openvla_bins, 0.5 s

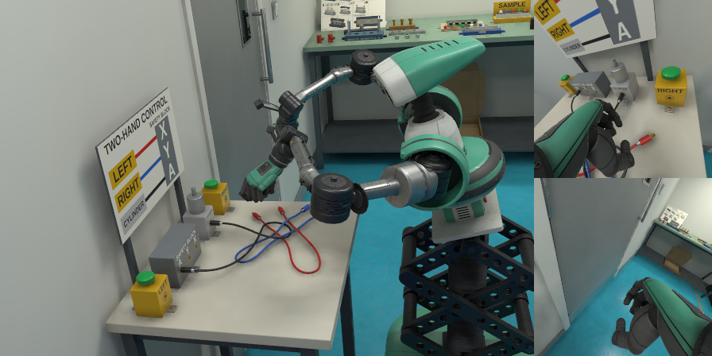R 39 -111 2043, -14 88 44, 6 -44 90, 14, tips 17 27 107, 17 68 108, 7 43 74, -10 40 66, -21 39 60. L -26 62 1746, 0 78 63, 89 -29 36, 14, tips 17 -27 107, 17 -67 108, 6 -43 74, -10 -40 66, -22 -39 60. Base. Camera 892, -12 -89 -43

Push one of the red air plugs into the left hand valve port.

128 128 128 128 128 128 37 128 128 128 128 128 128 128 128 128 128 128 128 128 128 128 127 131 134 124 126 126 37 128 128 128 128 128 128 128 128 128 128 128 128 128 128 128 128 128 128
